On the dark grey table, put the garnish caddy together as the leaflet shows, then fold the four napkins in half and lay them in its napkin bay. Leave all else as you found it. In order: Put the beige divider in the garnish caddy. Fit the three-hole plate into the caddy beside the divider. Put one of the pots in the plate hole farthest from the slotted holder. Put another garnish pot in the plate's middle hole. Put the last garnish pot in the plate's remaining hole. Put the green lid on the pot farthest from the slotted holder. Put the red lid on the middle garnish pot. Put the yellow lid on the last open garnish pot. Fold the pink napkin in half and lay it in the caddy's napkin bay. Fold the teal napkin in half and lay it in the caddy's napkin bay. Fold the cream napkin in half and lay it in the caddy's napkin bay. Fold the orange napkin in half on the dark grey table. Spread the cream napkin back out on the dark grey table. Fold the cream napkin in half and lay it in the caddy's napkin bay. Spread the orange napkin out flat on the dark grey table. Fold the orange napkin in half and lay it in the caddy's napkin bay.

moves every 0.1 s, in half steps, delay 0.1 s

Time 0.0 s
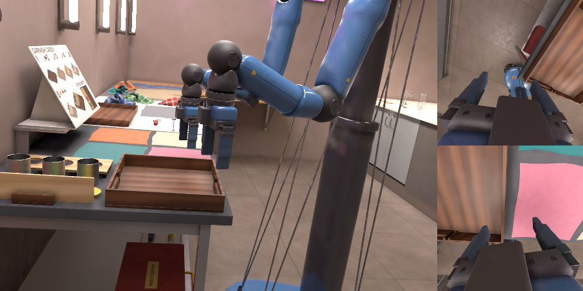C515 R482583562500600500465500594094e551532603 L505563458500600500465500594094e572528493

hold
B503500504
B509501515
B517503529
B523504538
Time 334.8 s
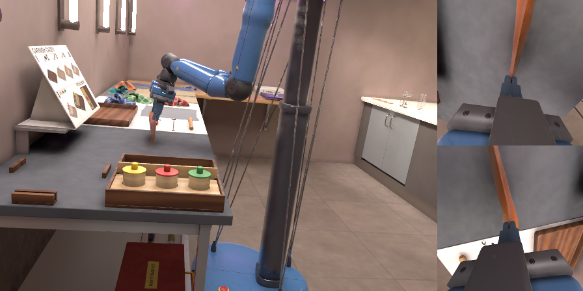C515 R434576670477597495405476480002e525533687 L442576629476597495595524520002e522533588

R471446492498488508500 L490446495498488508500
R476452491498488508500 L495454496497488507500
R480462491497490507500 L496462498497490507500
R486474492499492505500 L496474498499492505500
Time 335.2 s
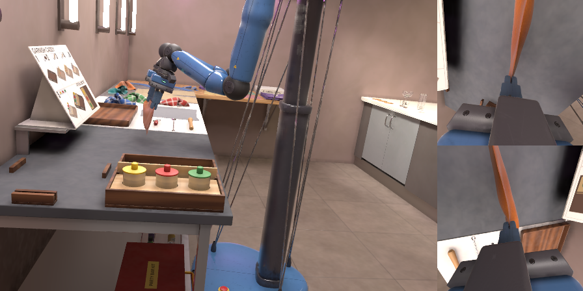C515 R428565668471595491409470472002e521532686 L441565628471595491591530528002e520532590

R492484495499494503500 L499484498499494503500
R496492498 L499492498
hold
hold
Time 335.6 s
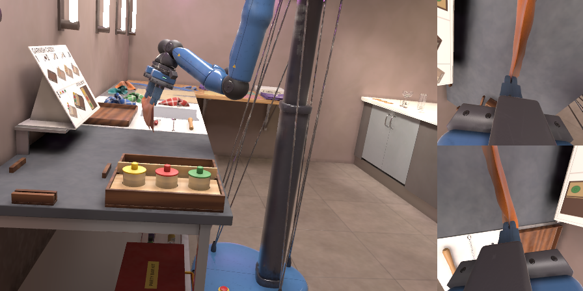C515 R427563668471595490410469470002e520532686 L440563628471595490590531530002e520532590

hold
hold
hold
hold
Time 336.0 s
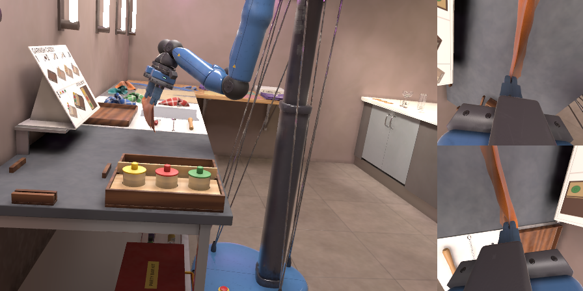C515 R427563668471595490410469470002e520532686 L440563628471595490590531530002e520532590

hold
hold
hold
hold
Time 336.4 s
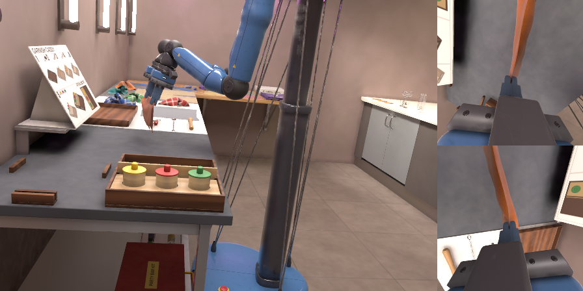C515 R427563668471595490410469470002e520532686 L440563628471595490590531530002e520532590

hold
hold
hold
hold
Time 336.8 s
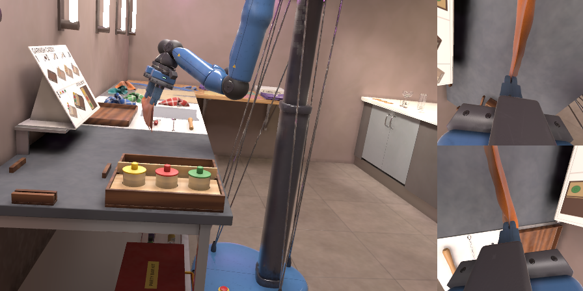C515 R427563668471595490410469470002e520532686 L440563628471595490590531530002e520532590

hold
hold
hold
hold
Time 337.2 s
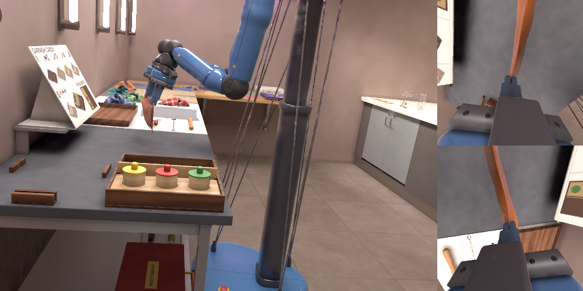C515 R427563668471595490410469470002e520532686 L440563628471595490590531530002e520532590

R508502502502502499500 L505504501501502497500
R518508506501506497500 L509508504501506497500
R526516508501508497500 L514514503501508497500
R534520510501510495500 L518520506501510495500
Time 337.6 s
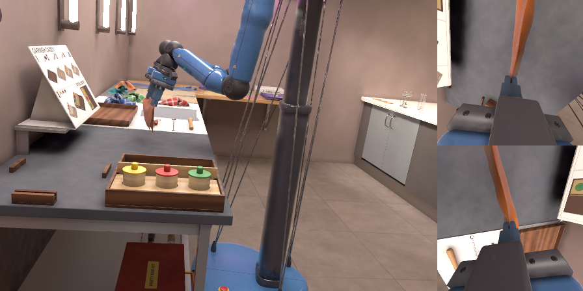C515 R431565669472596492408471473002e523532686 L442565628472596491592529527002e521533589

R540522511502514492500 L520524506503514493500
R542526512502514492500 L522524505502516492500
R540528511502514492500 L522526505502514492500
R536528509502514492500 L519528507502512492500
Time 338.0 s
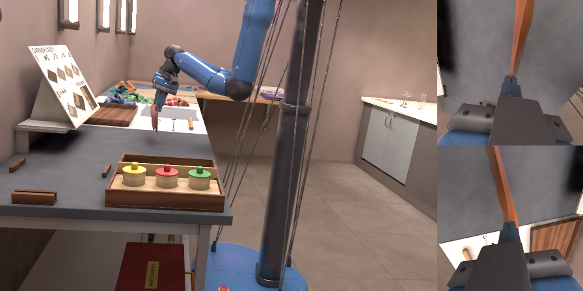C515 R439571671477597496404476483002e529533687 L447571629477597496596523517002e523533587

R529532506501510490500 L513532506501510490500
R519536505503506489500 L508536502503508489500
R507536503503504489500 L500534500503504489500
R495532499501502490500 L490532499502502492500
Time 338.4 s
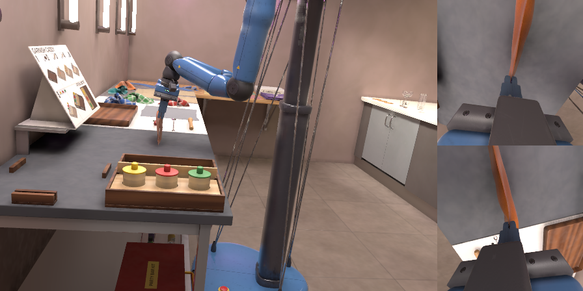C515 R444579672484599499402484488002e531533688 L449578630485599498598515512002e523533587

R483528499 L482530497501502495500
R477528497500502496500 L477528497500500496500
R475526497 L475526497500500496500
R475524497501500497500 L475524497501500497500
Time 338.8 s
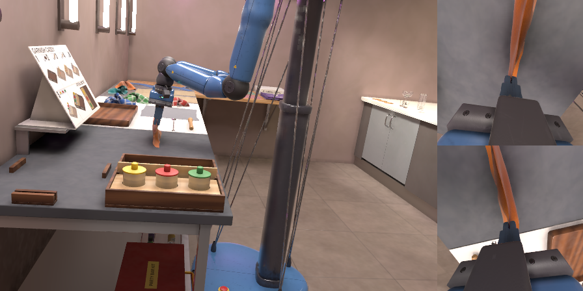C515 R439585672488599499401488489002e525533687 L444585630489599498599511511002e518532589

R475526497502498496500 L475526497501500497500
R475526497501500495500 L475526497500500496500
R473526498500500496500 L475526497501500495500
R472526496500500496500 L472526496
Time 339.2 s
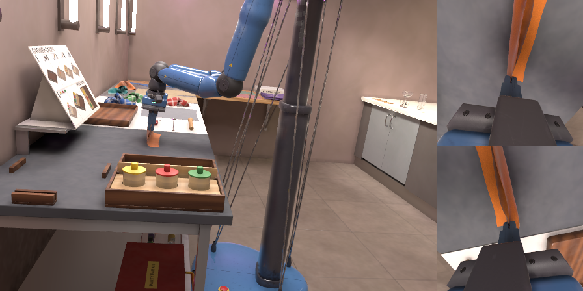C515 R433591671492600499401492488002e517531685 L438591629493600499599507511002e513531592

R472526496 L472526496501500497500
R472524496501500497500 L473524498500500496500
R473524498500500496500 L473524498500500496500
R473524498500500496500 L474526495500500496500
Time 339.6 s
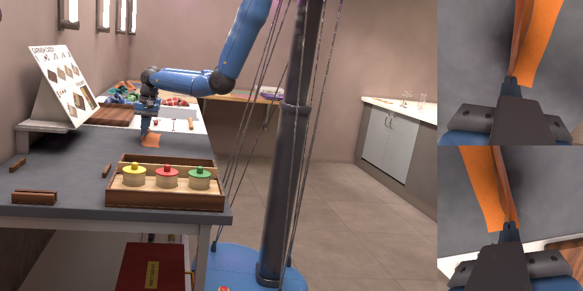C515 R427597670496600499401496488002e508528684 L432597628496600499599504511002e505529594

R472524496501500497500 L472524496502500496500
R472522496501500497500 L470522497502500496500
R474518495501500497500 L473518498
R476512496501500497500 L477512497499500498500
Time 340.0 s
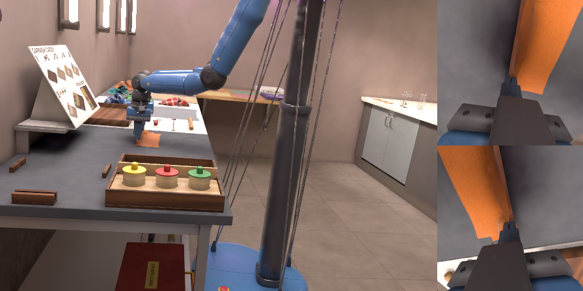C515 R421602670498600500401498488002e498524682 L425602628499600500599501511002e497525597

R483508499 L484508496
R488506500 L487504498
R493504500 L492504498500500500500
R495504499 L493502500
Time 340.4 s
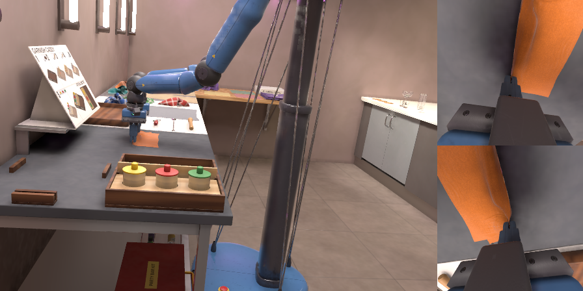C515 R418604669499600500401499488002e494521682 L422604627500600500599500511002e493523598

R496502500502500499500
hold
R498502501500500500500
hold
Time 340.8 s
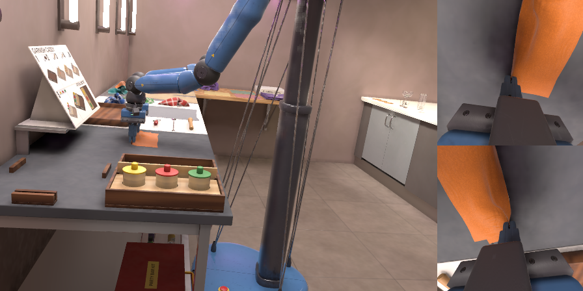C515 R417604669500600500401500489002e492521681 L422604627500600500599500511002e493523598

hold
hold
R500502500500500500518 L499502498500500500518
hold
L500500500
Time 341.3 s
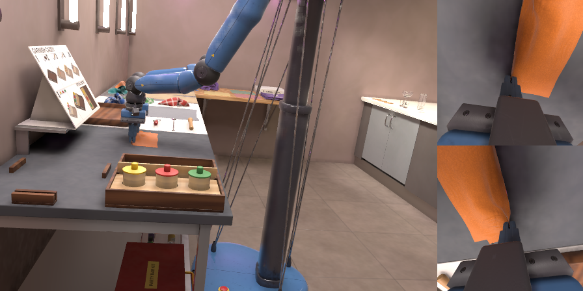C515 R417604669500600500401500489002e492521681 L422604627500600500599500511009e493523598

hold
hold
hold
hold
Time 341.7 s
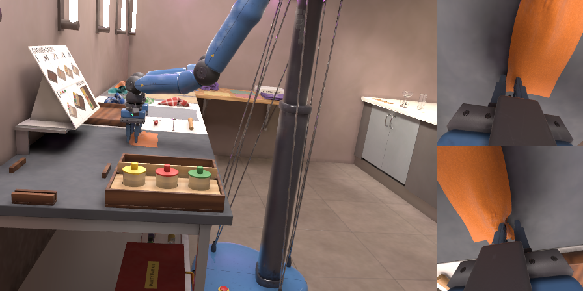C515 R417604669500600500401500489020e492521681 L422604627500600500599500511020e493523598

hold
R500494500 L500494500
R500488500 L497488499
R498480501 L497482499
R500474500 L500476500
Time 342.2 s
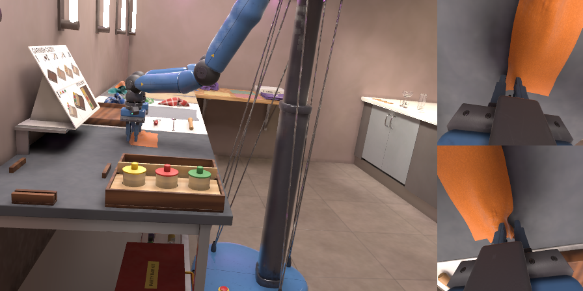C515 R417602669500600500401500489020e493521682 L421602627500600500599501511020e493523597

R511470503 L511472498
R523472507 L524470497
R539482514 L541480498
R550490516 L555492497
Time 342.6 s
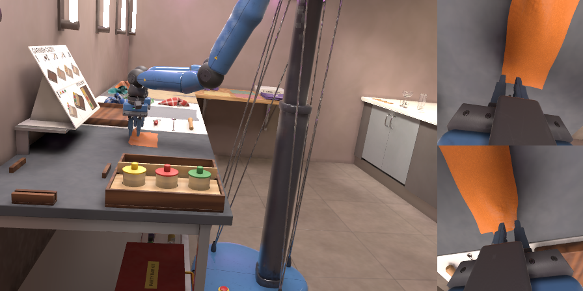C515 R421596671500600500401500489020e500525683 L426596627499600500599501511020e499526595

R553502514 L555500497
R548508513 L549506496
R537510510 L538510498
R526508508 L526510500
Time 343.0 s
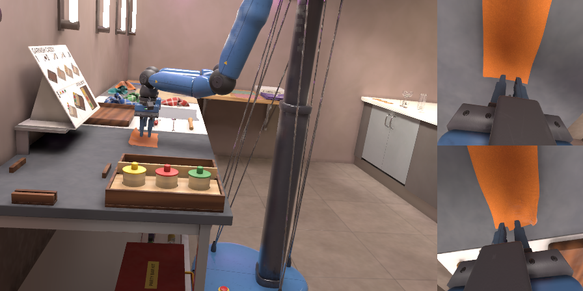C515 R432597674499600500401499489020e511529685 L437597626499600500599501511020e509530592

R518506506 L516506500
R511504503 L512504500
R505502501 L507502500
hold
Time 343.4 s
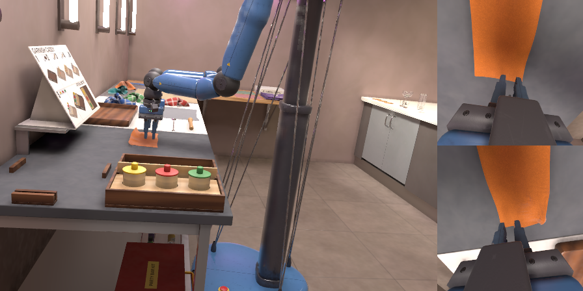C515 R435598675500600500401500489020e514530686 L440598626500600500599500511020e512531591

hold
R498502501500498500512 L502502499500498500512
R496506500 L502506499500496500500
R493512500500496500500 L503512498500494500500
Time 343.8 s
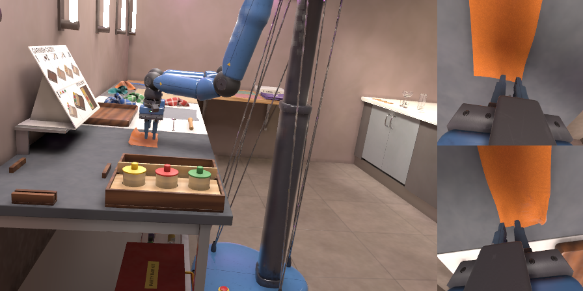C515 R434599675500600500401500488020e513530686 L440599626500600500599500513028e512531591

R491514501500492500500 L503514498500494500500
R494516501 L505516497500494500500
R496518500500496500500 L503518498
R497514499 L502516499500498500500
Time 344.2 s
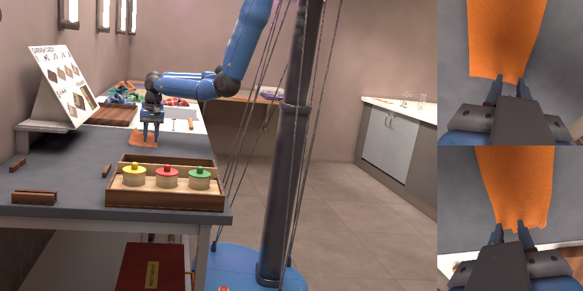C515 R433603675500600500401500483032e511529685 L441603625500600500599500517032e512531591

R500510500 L500510500
R500508500 L500506500
R500506500 L500504500
hold
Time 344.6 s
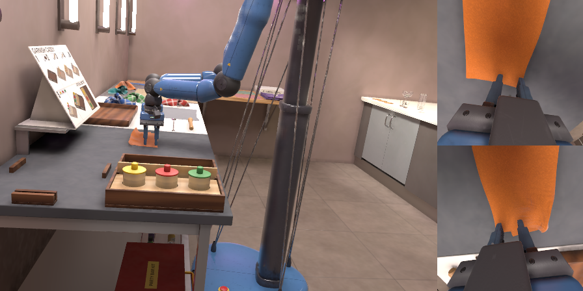C515 R432605675500600500401500483032e510529685 L441604625500600500599500517032e512531591

hold
hold
L500502500
R500504500 L500504500
R500506500 L500506500
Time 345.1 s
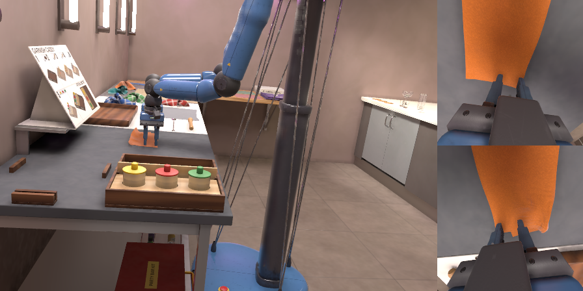C515 R432605675500600500401500483032e510529685 L441605625500600500599500517032e512531591

R500506500 L500508500
R501508502 L500508500
R503508501 L502508499
hold
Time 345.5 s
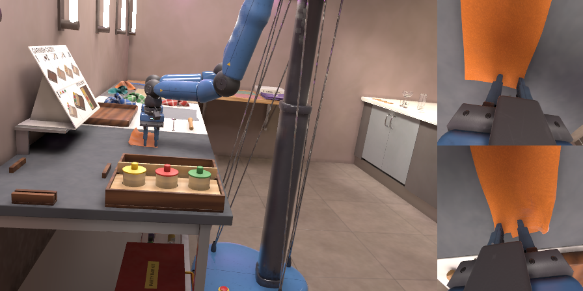C515 R432606675499600500401499483032e510529685 L441606625499600500599501517032e511531591

R501510502
hold
hold
R501508502500500500493 L500508500499500498493
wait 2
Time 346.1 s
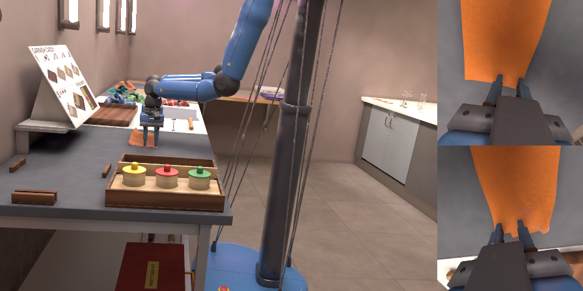C515 R432606675499600500401499483032e510529685 L441606625500600500599500517032e511531591

R501508502501500497504 L500510500500500500504
R500508500501500497504 L502508499500500500504
R502508499499500498504 L502508499500500500504
hold
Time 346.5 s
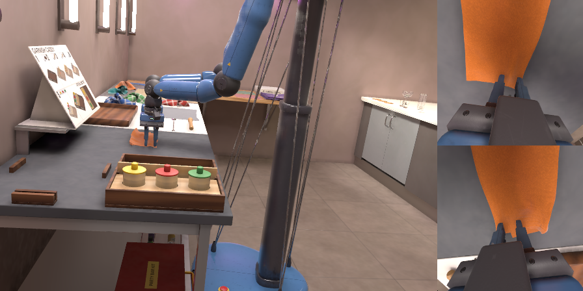C515 R432606675499600500401499483026e510529685 L441606625499600500599501517026e511531591

hold
R503508501502500499504 L500508500499500498504
R503510501502500499504 L501508497499500498504
R501508502499500498504 L501508497500500500504
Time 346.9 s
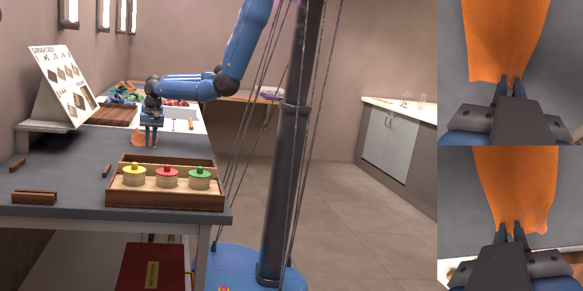C515 R432606675499600500402499483016e510529685 L441606625500600500599500517015e511531591

R501508502499500498504 L502508499500500500504
R501508502502500499504 L502508499499500498504
R503508501502500499504 L502510499499500498504
R503508501499500498504 L502510499499500498504
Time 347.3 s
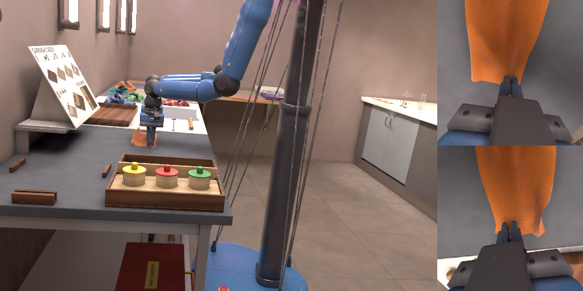C515 R432606675499600500402499483006e510529685 L441606625500600500599500517004e511531591

R501508502499500498504 L502508499499500498504
R501508502500500500504 L502508499500500500504
R501508502500500500490 L502510499
hold
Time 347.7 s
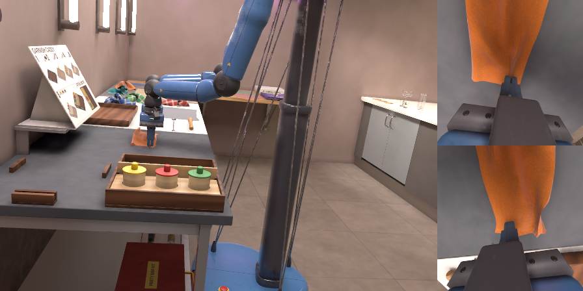C515 R432606675499600500402499482000e510529685 L441606625499600500599501517002e511531591

L502510499499500498500
L502508499
hold
hold
L502510499
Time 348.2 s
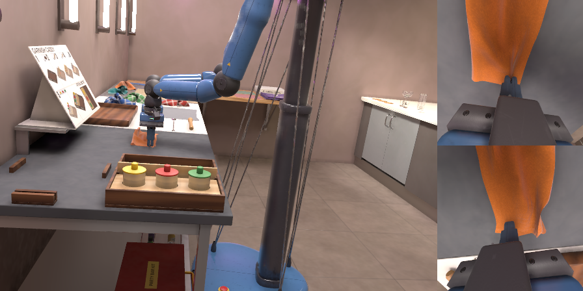C515 R432606675499600500402499482000e510529685 L441606625499600500599500517002e511531591

hold
hold
L502508499
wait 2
R500500500
R500496500
R497490499
R496486500
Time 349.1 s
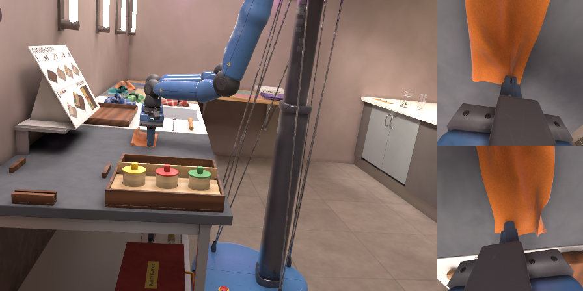C515 R432604675499600500402499482000e510529685 L441606625500600500599500517002e511531591

R496490500
hold
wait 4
R497502499
hold
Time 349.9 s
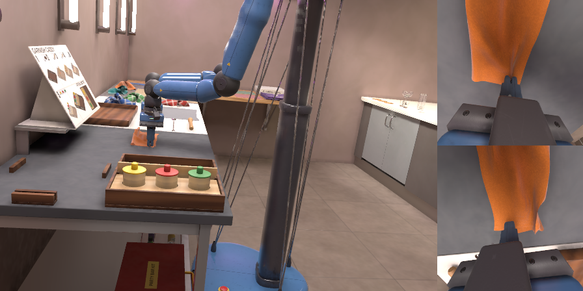C515 R432603675499600500402499482000e510529685 L441606625500600500599500517002e511531591

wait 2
R498500501500500500532
R497500499501500502500
R497500499
R497500499499500503500
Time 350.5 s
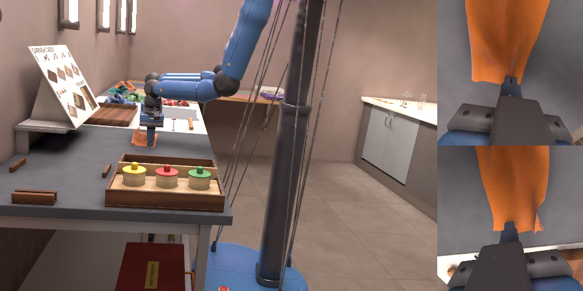C515 R431603675499600500402499482003e510529685 L441606625500600500599500517002e511531591

hold
hold
R498506501
R498512501
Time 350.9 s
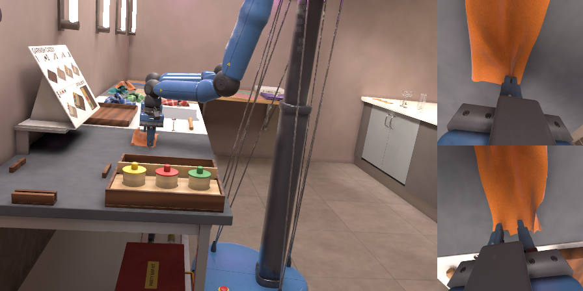C515 R431603675497600500402497482032e510529685 L441606625500600500599500517002e511531591

R500510500
hold
hold
hold
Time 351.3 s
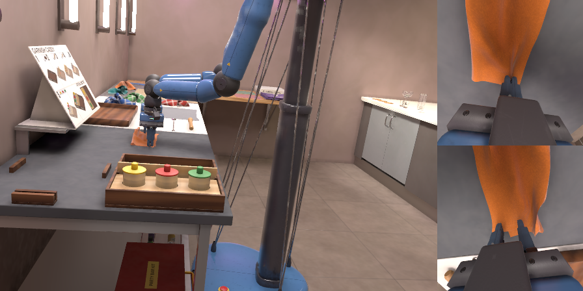C515 R431605675497600500402497482032e510529685 L441606625500600500599500517002e511531591

hold
R498504501
R498506501
R497506499
R499506498
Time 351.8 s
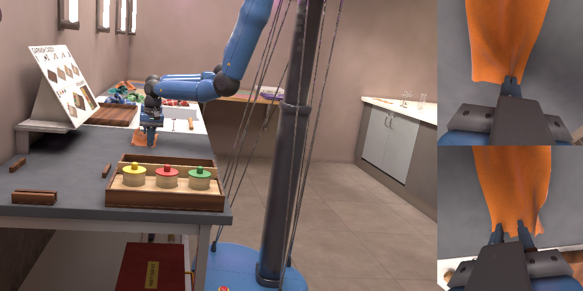C515 R431606675498600500402498483032e509529685 L441606625500600500599500517002e511531591

hold
hold
hold
R500508500
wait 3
R499506498500500500493
hold
hold
R500508500500502500504
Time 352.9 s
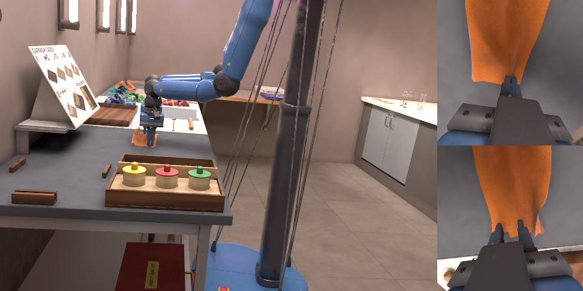C515 R431606675498600500402498482032e509529685 L441606625500600500599500517002e511531591

R497506499500502500504
R498506501500500500504
hold
hold
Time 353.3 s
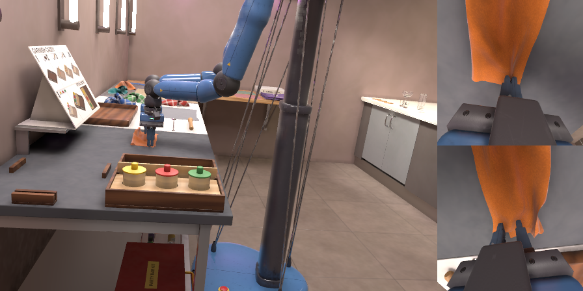C515 R431606675498600500402498483026e509529685 L441606625499600500599501517002e511531591

R497508499500500500504
R497506499
R497506499501500502504
hold
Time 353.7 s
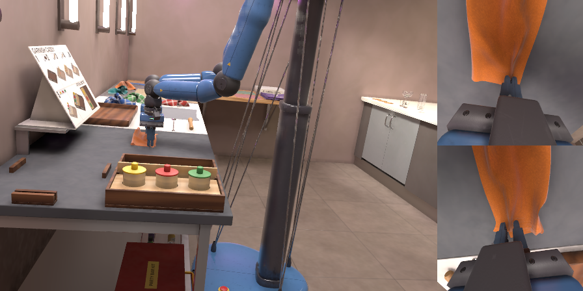C515 R431606675498600500402498483011e509529685 L441606625499600500599501517002e511531591

R500506500500500500504
hold
R498506501500500500504
hold
R498506501500500500504
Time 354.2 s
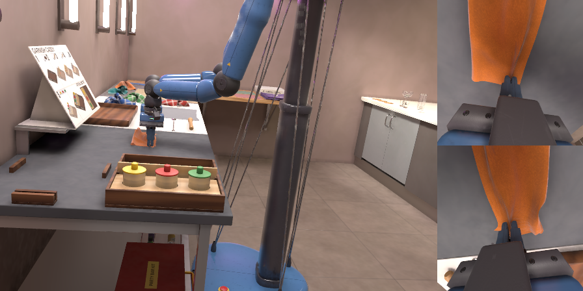C515 R431605675498600500402498483007e509529685 L441606625499600500599501517002e511531591

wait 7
R498504501499498498500 L502506499499498498500
R497500499501496497500 L502502499500494500500
R497494499 L500496500
R497486499499498503504 L499488498498500501500
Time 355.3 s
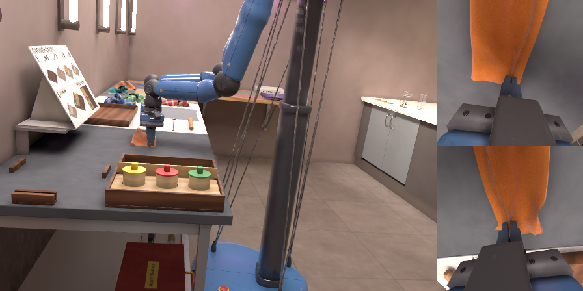C515 R431605675499600500402499481006e509529685 L441605625499600500598501520002e512531591

R496478500498498504504 L497478499499500503500
R496474500499500503504 L497472499499500505500
R496472500500500504504 L495470499499500505500
R495470499499500505500 L495470499498500504500
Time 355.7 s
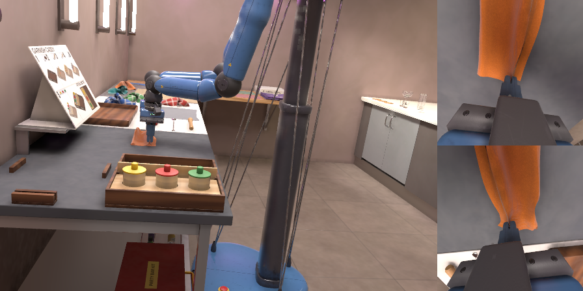C515 R430599675496600500402496480002e511529685 L440599625496600499598504519002e513531591

R495474499499500505500 L495474499499500503500
R496480500 L495480499499500503500
R496486500 L497486499499500503500
R497490499499500503500 L498490501
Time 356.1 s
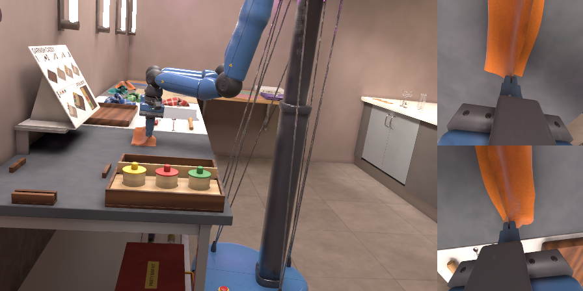C515 R429595675494600499402494480002e512529685 L439595625494600499598506519002e514531590

R498494501
R500498500500500500500
hold
L499500498
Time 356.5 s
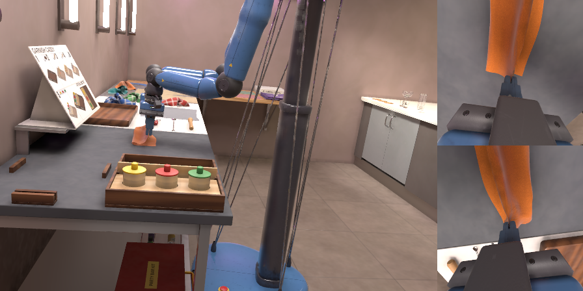C515 R429594674493600499402493480002e512530686 L438594625494600499598507519002e514531590

hold
hold
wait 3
R498492501 L500494500499500503500
R498484501499502503500 L497486499
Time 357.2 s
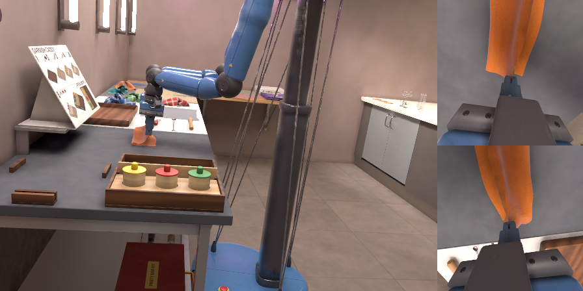C515 R429594674493600499402493480002e512530686 L438594625493600499598507519002e514531590

R497476499499502505500 L493476500499502505500
R496470500500502507500 L490468499497502507500
R493462500500502507500 L489460497498502508500
R493454500498502508500 L486454497498504508500
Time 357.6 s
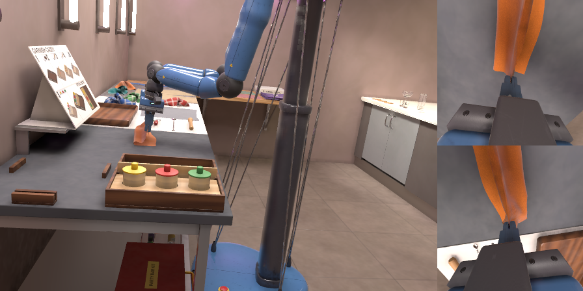C515 R427588675488599498402488482002e514530686 L437588625489599498598511518002e515532590

R492450498498504508500 L485452498498504508500
R490450499499504510500 L483450499499504510500
R488450500497504511500 L483448499497504511500
R487450498497504511500 L482448497497502511500
